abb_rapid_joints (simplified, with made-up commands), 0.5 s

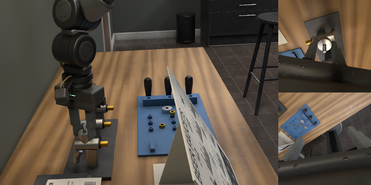R joints 150 -9 -132 96 -29 54 -157, 456 20 511, 0 0 -100, 0 -100 0, 110. L joints 90 56 -133 64 -50 17 -173, 496 611 110, 0 0 -100, 99 -12 0, 32. Torso joints 903. Camera 67 1291 552, 35 -85 -40, -93 -36 -5
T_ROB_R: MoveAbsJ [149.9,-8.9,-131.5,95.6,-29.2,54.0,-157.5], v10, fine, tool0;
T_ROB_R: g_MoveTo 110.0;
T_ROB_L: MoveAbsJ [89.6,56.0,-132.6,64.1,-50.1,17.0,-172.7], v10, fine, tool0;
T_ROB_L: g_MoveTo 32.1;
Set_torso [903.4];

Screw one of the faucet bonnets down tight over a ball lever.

T_ROB_L: MoveAbsJ [89.6,55.9,-132.7,64.0,-50.0,17.1,-173.2], v10, fine, tool0;
T_ROB_L: g_MoveTo 47.1;
